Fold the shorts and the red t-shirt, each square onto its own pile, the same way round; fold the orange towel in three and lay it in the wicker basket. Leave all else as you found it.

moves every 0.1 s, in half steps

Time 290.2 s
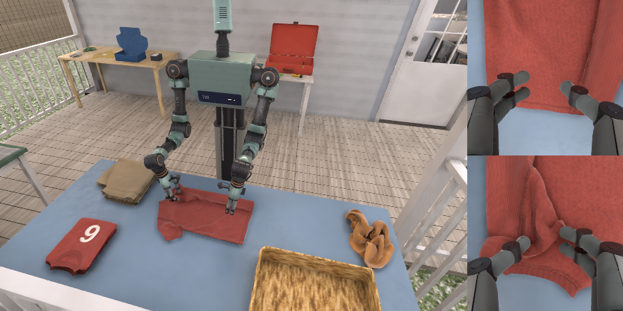C536 R429736480532595501487505401037t500472645i512526646m488526646e428683558 L501724449484599498521505598038t500528646i512473647m488473647e529680527

R489468470500506508500
R487468470496508511500
R486470468495508514500
R486474468497508513500
R484476467496506511500
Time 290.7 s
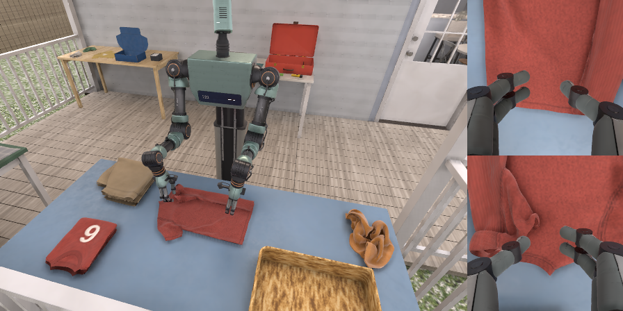C536 R425728472523597497480501402037t500472645i512526646m488526646e429681551 L501724449484599498521505598038t500528646i512473647m488473647e529680527

R482478465496504511500
R482482465496500509500
R481484463496500509500
R479488464496500509500
R479492464496500507500
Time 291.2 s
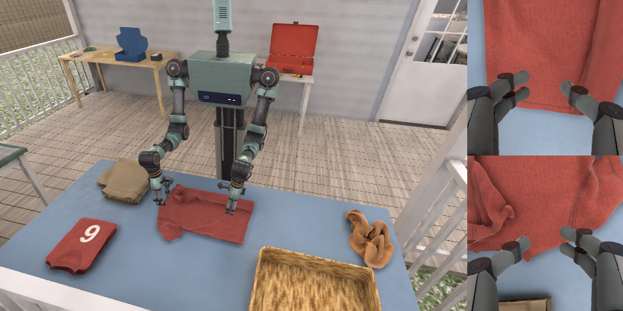C536 R420724461515599493479497402037t500472645i512526646m488526646e428677543 L501724449484599498521505598038t500528646i512473647m488473647e529680527

R484494475497500505500
R491496490
hold
hold
hold
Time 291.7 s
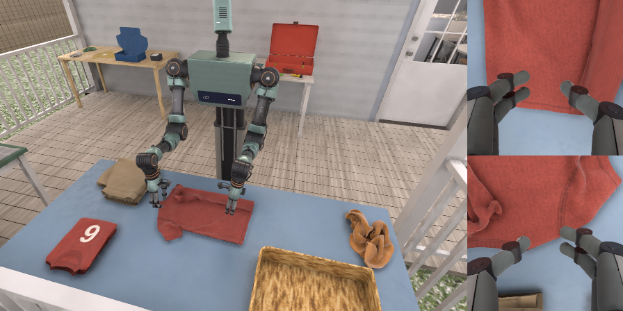C536 R418724458513599492479495402037t500473645i512526646m488526646e426676540 L501724449483599498521505598038t500528646i512473647m488473647e529680527

B505503501
B516511502
B529520503
B539527505
B545531506
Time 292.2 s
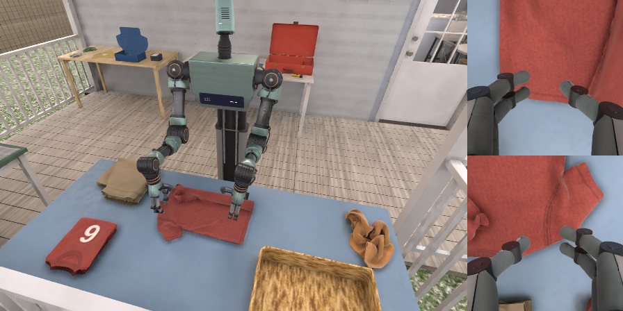C536 R423724447513599492480495402037t500472645i512526646m488526646e431676528 L506723439484599498520506598038t500528646i512473647m488473647e534680515

B543530506
B534524504
B522515503
hold
hold
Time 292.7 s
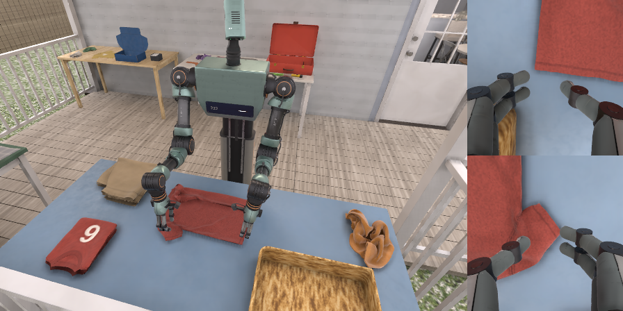C536 R433724426513599493481495402037t500473645i512526646m488526646e439676510 L516724420483599498519505598038t500528646i512473647m488473647e542680499

hold
hold
hold
hold
hold
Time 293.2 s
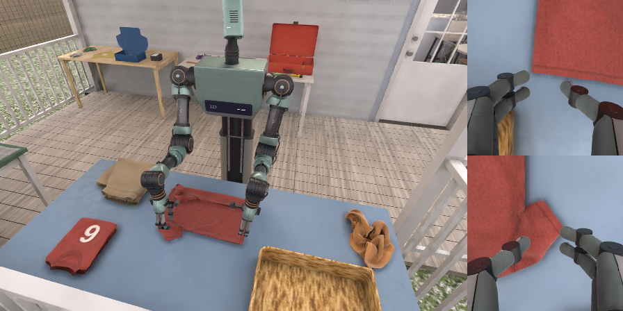C536 R432724428513599493481495402037t500473645i512526646m488526646e439676510 L515724421484599498519505598038t500528646i512473647m488473647e542680499

hold
hold
hold
R500520502503500503500
R500540500505502505500
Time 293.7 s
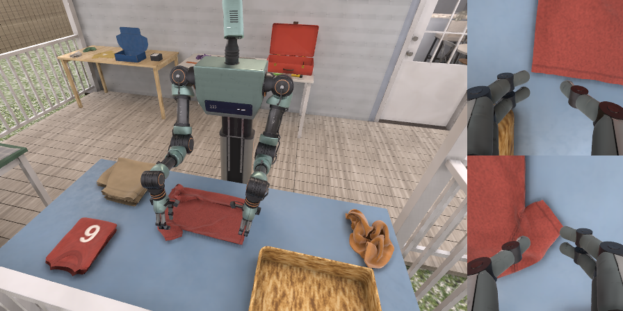C536 R432725428512599493481495402037t500473645i512526646m488526646e439676510 L515724421484599498519505598038t500528646i512473647m488473647e542680499

R499550502506502507500
R497550505506502507500
R499550504506502507500
R499546504504502507500
R500534502501502506500
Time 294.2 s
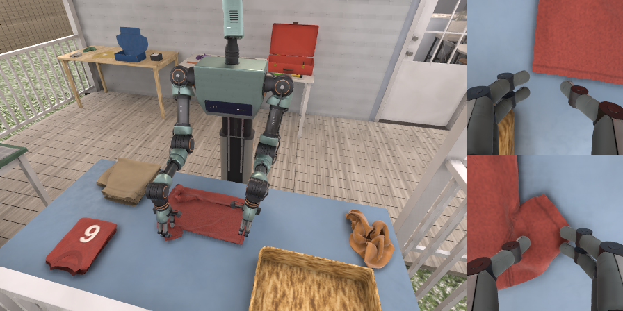C536 R431739428506600498480500402037t500473645i512526646m488526646e440675508 L515724421484599498519505598038t500528646i512473647m488473647e542680499

R500524502
R500514502
R500510502500500500500
R501508504
Rm500502501
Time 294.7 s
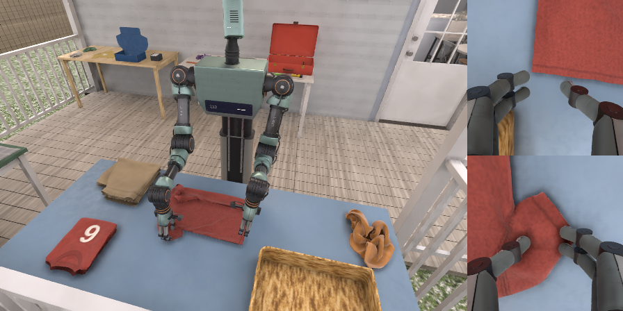C536 R431742428505600498479499402036t500472645i512526646m488525646e440674507 L515724422483599498519505598038t500528646i512473647m488473647e542680499

hold
hold
Rt500505500i500496500m500497501
hold
Ri500496500
Rt500505500i500496500m500497501
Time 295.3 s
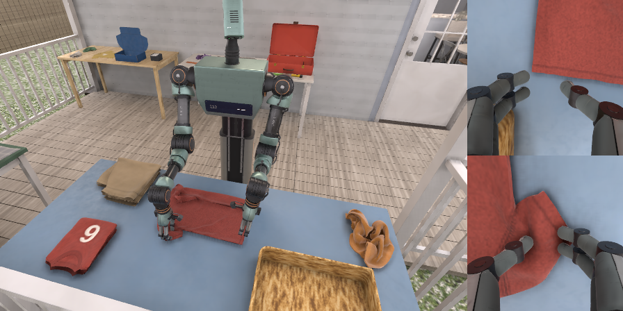C536 R431742428504600498479499402030t500477645i512523646m488523646e440674508 L515724421484599498519505598038t500528646i512473647m488473647e542680499

Rt500505500i500496500m500497501
Ri500496500m500497501
Rt500505500i500496500m500496500
Rt500505500i500496500
Rt500505500i500496500m500496500
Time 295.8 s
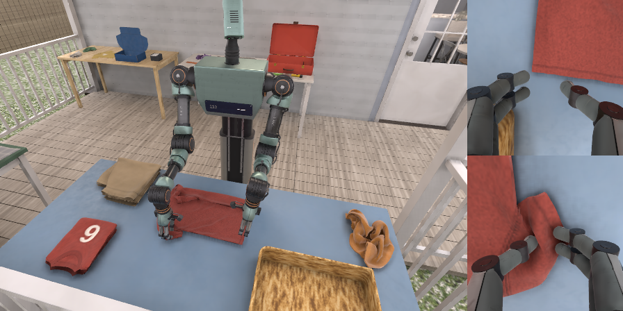C536 R431742428504600498479499402019t500483645i512518646m488520646e440674508 L515724421484599498519505598038t500528646i512473647m488473647e542680499

Rt500505500i500496500m500497501
Rt500505500i500496500
Rt500505500i500496500m500497501
Rt500505500i500495500m500497501
Rt500505500i500495500m500497501
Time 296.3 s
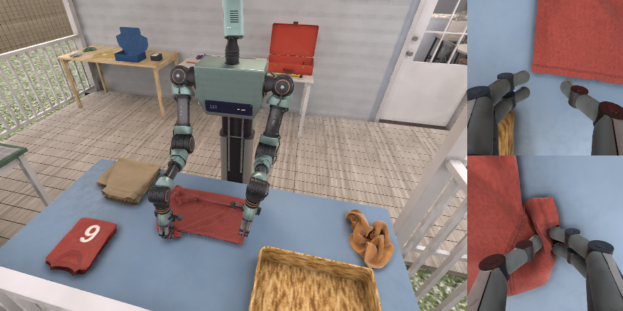C536 R431742428505600498479499402008t500489646i512513647m488516646e440674507 L515724421483599498519505598038t500528646i512473647m488473647e542680499

Rt500505500i500495500m500497501
Rt500506500i500495500m500497501
Rt500506500i500495500m500496501
Rt500507499i500494499m500501500
Rt500503499i500493499
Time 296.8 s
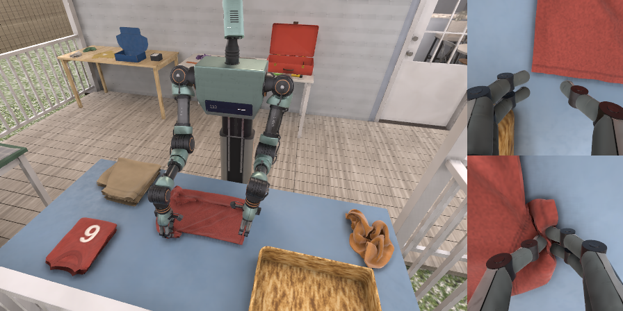C536 R431742428505600498479499402000t500494647i512508648m488514646e440674507 L515724421483599498519505598038t500528646i512473647m488473647e542680499

Ri500493499m500502500
Rt500510496i500493497m500495499
Rt500522488i500484492m500485495
Rt500532478i500475485m500477490
Rt500533475i500472483m500476488
hold
Rt500532476
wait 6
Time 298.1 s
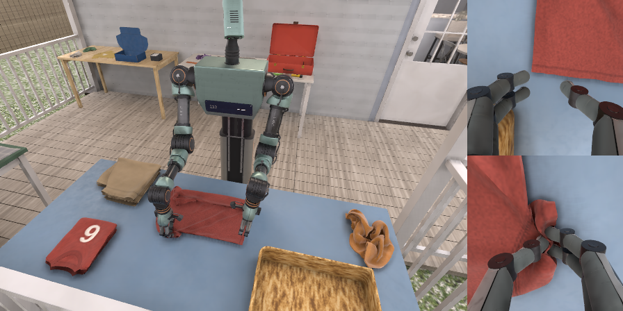C536 R431743428505600498479499402000t500497645i512508647m488510645e440674507 L515724421483599498519505598038t500528646i512473647m488473647e542680499

R501488514498500499500
R504470524493500497500
R505460530489500498500
R505458532489500498500
R508460535489500498500
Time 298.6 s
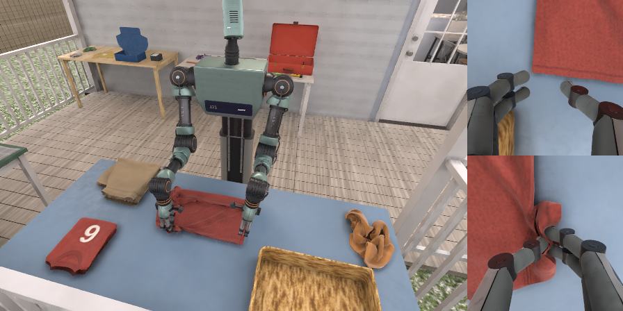C536 R432736433506599492479493402000t500497645i512508647m488509645e442679517 L515724421484599498519505598038t500528646i512473647m488473647e542680499

R508462535489500498500
R507468539489500498500
R508472541487498499500
R508476543483498498500
R508480543479498497500
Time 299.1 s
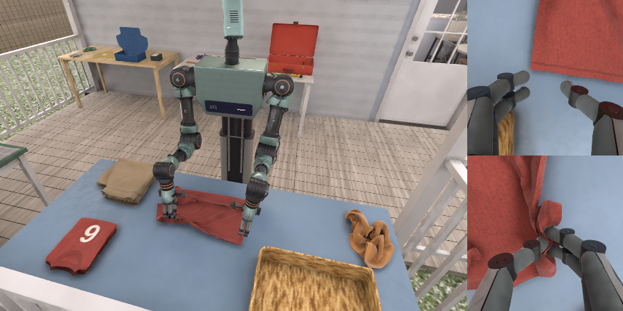C536 R434728443508598480480482404000t500497645i512508647m488509645e446684532 L515724421483599498519505598038t500528646i512473647m488473647e542680499

R509484545479498497500
R509488545479498497500
R509492547479498497500
R509496547479498497500
R512498549479498499500
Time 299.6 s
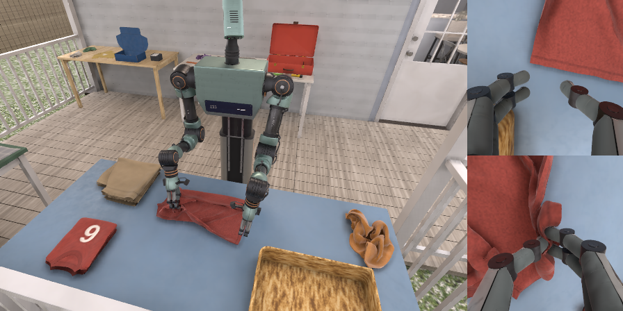C536 R436725454511592461481464409000t500497645i512507647m488509645e448686553 L515724421484599498519505598038t500528646i512473647m488473647e542680499

R512502549479498499500
R512508549480498501500
R510512549480498501500
R509516547480498503500
R511520547482498502500
